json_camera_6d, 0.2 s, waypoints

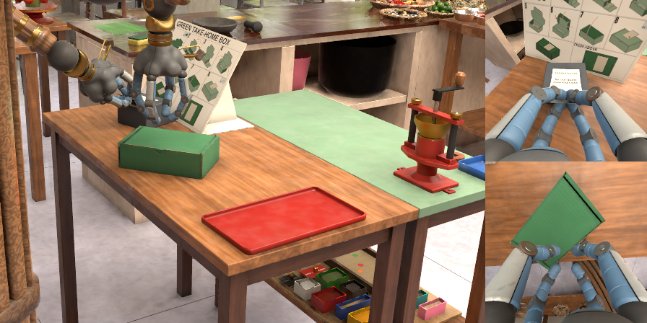R -207 -120 1825, -3 93 37, -27 35 -90, 39, tips 0 -29 179, 29 0 178, 0 29 179, -30 0 179. L -343 -191 2131, 46 31 84, 83 -48 -28, 3, tips 0 12 178, 12 1 176, 1 -10 177, -10 0 177. Base. Camera 724, 4 -93 -37
{"right": {"position": [-0.207, -0.120, 1.825], "rotation": [0.962, 0.131, -0.239, -0.270, 0.348, -0.898], "gripper": 0.039, "thumb": [0.000, -0.029, 0.179], "index": [0.029, 0.000, 0.178], "middle": [0.000, 0.029, 0.179], "ring": [-0.030, 0.000, 0.179]}, "left": {"position": [-0.343, -0.191, 2.131], "rotation": [-0.320, -0.820, 0.474, 0.831, -0.483, -0.276], "gripper": 0.003, "thumb": [0.000, 0.012, 0.178], "index": [0.012, 0.001, 0.176], "middle": [0.001, -0.010, 0.177], "ring": [-0.010, 0.000, 0.177]}, "base": [0.000, 0.000, 0.000]}

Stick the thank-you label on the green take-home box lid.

{"right": {"position": [-0.207, -0.120, 1.825], "rotation": [0.962, 0.130, -0.239, -0.270, 0.349, -0.897], "gripper": 0.040, "thumb": [0.000, -0.029, 0.179], "index": [0.030, 0.000, 0.179], "middle": [0.000, 0.030, 0.179], "ring": [-0.030, 0.000, 0.179]}, "left": {"position": [-0.340, -0.216, 2.126], "rotation": [-0.318, -0.820, 0.475, 0.832, -0.481, -0.274], "gripper": 0.000, "thumb": [0.000, 0.007, 0.175], "index": [0.011, -0.001, 0.175], "middle": [0.000, -0.002, 0.172], "ring": [-0.002, 0.000, 0.173]}, "base": [0.000, 0.000, 0.000]}
